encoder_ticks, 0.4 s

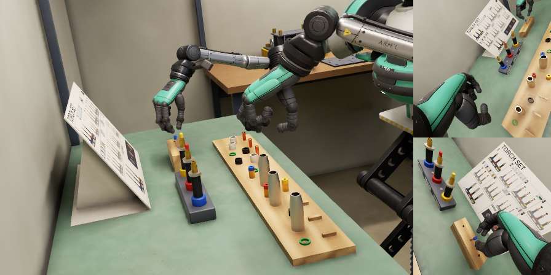R joints 65 42 -39 73 68 -72 -14, 645 -270 95, -1 1 -100, 86 50 0, 16, tips 15 31 124, 24 62 125, 7 62 125, -10 40 66, -21 39 60. L joints 86 70 -59 102 90 -75 1, 527 288 220, -1 0 -100, -86 50 1, 16, tips 17 -25 106, 17 -69 107, 6 -44 74, -10 -40 66, -22 -39 60. Torso joints 251. Base. Camera 774 1106 519, -15 -93 -32, -97 20 -12
2793,2521,1599,2880,2819,1224,1890,16,15,31,124,24,62,125,7,62,125,-10,40,66,-21,39,60,3026,2842,1379,3208,3073,1198,2060,16,17,-25,106,17,-69,107,6,-44,74,-10,-40,66,-22,-39,60,251,0,0,2048

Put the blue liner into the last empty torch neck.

2766,2519,1597,2877,2813,1256,1874,11,15,36,123,23,59,124,7,60,124,-10,40,65,-21,39,59,3026,2842,1379,3209,3073,1198,2061,16,17,-25,106,17,-69,107,6,-44,73,-10,-40,66,-21,-39,60,251,0,0,2048
